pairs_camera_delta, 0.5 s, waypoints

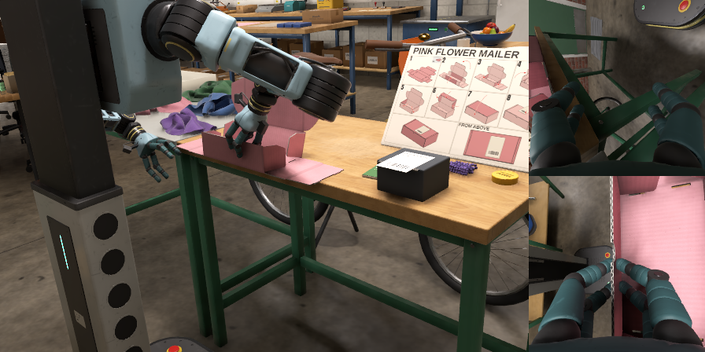R -71 -73 1399, -40 74 54, 73 -10 68, 0, tips 18 -8 130, 19 5 130, -19 8 130, -19 -5 130. L -315 -34 1674, 71 67 -20, -46 66 59, 96, tips 19 55 131, 19 -57 131, -19 -57 131, -19 56 131. Base. Camera 1282, -7 -93 -35

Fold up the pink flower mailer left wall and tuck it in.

R: position x=+0 y=+0 z=+0 rotation rx=-0.2 ry=+0.2 rz=+0.2 thumb thumb_x=+0 thumb_y=+19 thumb_z=-11 index index_x=+0 index_y=-25 index_z=-16 middle middle_x=+0 middle_y=-30 middle_z=-20 ring ring_x=+0 ring_y=+26 ring_z=-18 | L: position x=+14 y=-45 z=-36 rotation rx=+0.2 ry=+0.2 rz=-0.1 grip=-21 thumb thumb_x=+0 thumb_y=-11 thumb_z=+1 index index_x=+0 index_y=+13 index_z=+1 middle middle_x=+0 middle_y=+13 middle_z=+1 ring ring_x=+0 ring_y=-14 ring_z=+1 | base forward=+0 left=+0 turn_left=+0.0
